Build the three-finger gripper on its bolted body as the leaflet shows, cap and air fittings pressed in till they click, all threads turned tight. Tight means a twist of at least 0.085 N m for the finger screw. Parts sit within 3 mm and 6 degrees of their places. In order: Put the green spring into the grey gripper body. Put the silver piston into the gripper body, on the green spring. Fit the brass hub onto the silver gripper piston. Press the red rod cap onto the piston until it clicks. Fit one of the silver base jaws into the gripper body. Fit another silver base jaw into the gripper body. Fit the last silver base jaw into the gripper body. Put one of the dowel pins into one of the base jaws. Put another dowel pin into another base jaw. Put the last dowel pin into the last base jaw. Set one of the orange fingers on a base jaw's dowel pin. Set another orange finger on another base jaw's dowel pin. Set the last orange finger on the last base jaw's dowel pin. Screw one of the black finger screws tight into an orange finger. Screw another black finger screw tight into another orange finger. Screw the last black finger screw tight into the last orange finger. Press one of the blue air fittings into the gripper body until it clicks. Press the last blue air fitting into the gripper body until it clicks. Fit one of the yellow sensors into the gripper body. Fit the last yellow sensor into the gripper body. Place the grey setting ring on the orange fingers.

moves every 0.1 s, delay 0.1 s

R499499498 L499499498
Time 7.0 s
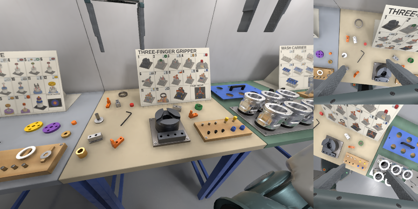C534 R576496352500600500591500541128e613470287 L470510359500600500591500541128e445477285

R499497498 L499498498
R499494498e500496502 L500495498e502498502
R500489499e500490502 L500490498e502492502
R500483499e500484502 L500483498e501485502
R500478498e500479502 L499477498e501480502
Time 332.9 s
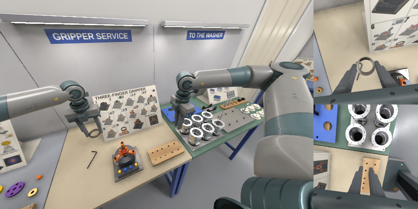C534 R529606356500600500541500409019e613531345 L416612350499600503593500537057e363542281

L561486469499498499500
L562490469499498499500
L562495469498498499500
L561497470498498499500
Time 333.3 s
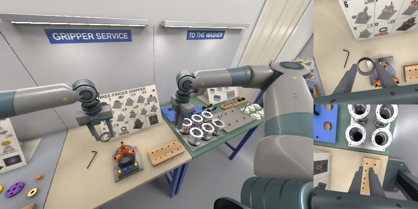C534 R529606357500600500541500409019e613531345 L437608340499600502592500539057e369537285

L555499472
L547502476499498499500
L532505482
L518508489
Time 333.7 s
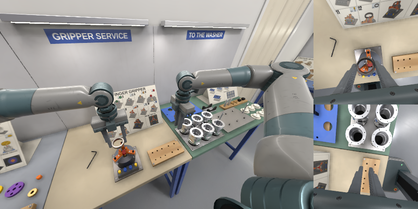C534 R529606357500600500541500409019e613531345 L455608331499600500591501541057e378535293

L507506495
hold
hold
hold
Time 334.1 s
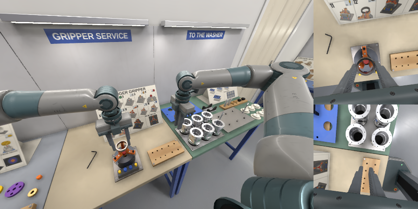C534 R529606357500600500541500409019e613531345 L458610329500600500591500542057e380536295

hold
L500501499e502498501
L500503499
L500504499
L500504499
L500505499
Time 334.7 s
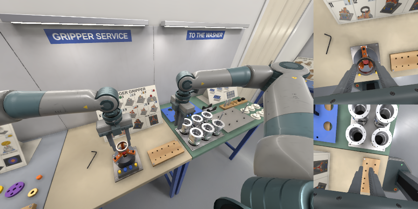C534 R529606357500600500541500409019e613531345 L458611329500600500591500542057e381536295

L500505499
L500505499
L499505499
L499506498
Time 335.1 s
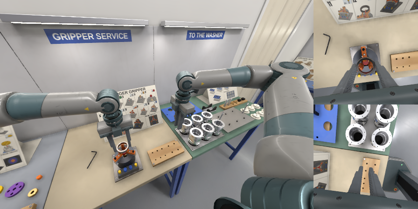C534 R529606357500600500541500409019e613531345 L458613329500600500591500542057e381537296

L499506498
L500505498
L500504499
hold
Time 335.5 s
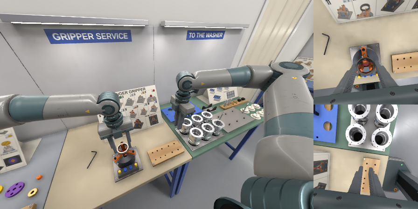C534 R529606357500600500541500409019e613531345 L458616329500600500591500542057e381539296

L500501499
hold
hold
L499500498500500500516
hold
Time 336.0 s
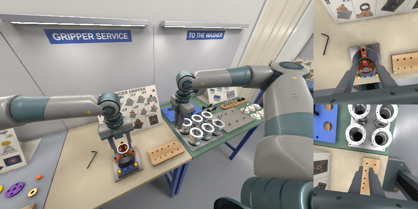C534 R529606357500600500541500409019e613531345 L458617330500600500591500542057e381539296

hold
L500499499
L499493499
L498482498
L492469493
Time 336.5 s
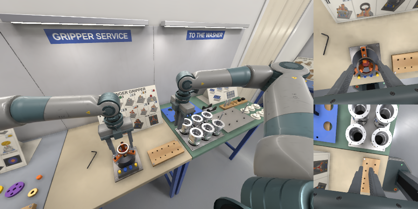C534 R529606357500600500541500409019e613531345 L458616329500600500591500542073e381539296

L482460486
L471458477
L462461472
L457468467e463483460
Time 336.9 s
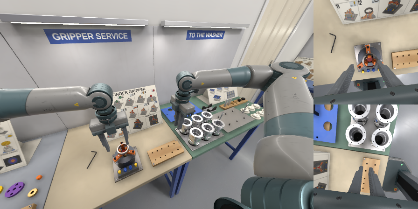C534 R529606356500600500541500409019e613531345 L453605326500600500591500542073e376533291

L454474466e460487455
L454479466e463490454
L457485467
L463490471
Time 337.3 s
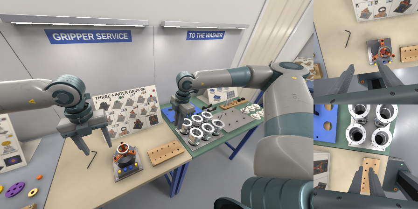C534 R529606357500600500541500409019e613531345 L439596316500600501591500542073e363528276

L471496478
L481499485
L490501492
hold
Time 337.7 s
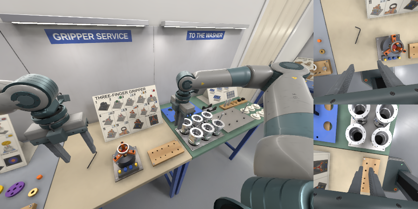C534 R529606357500600500541500409019e613531345 L428593308500600500591500542073e355528265

hold
hold
hold
hold
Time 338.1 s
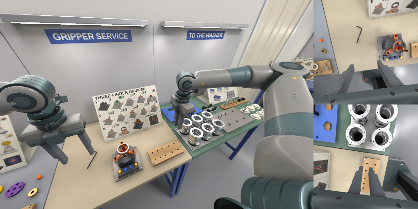C534 R529606357500600500541500409019e613531345 L427593307500600500591500542073e354528264

hold
hold
hold
hold
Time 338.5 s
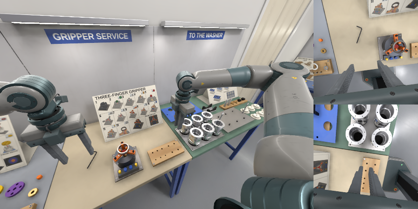C534 R529606357500600500541500409019e613531345 L427593307500600500591500542073e354528264

hold
hold
hold
hold
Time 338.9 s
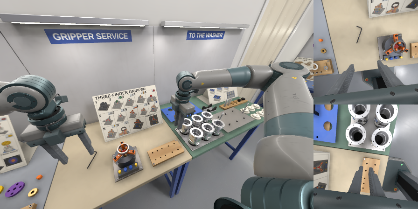C534 R529606357500600500541500409019e613531345 L427593307500600500591500542073e354528264

done
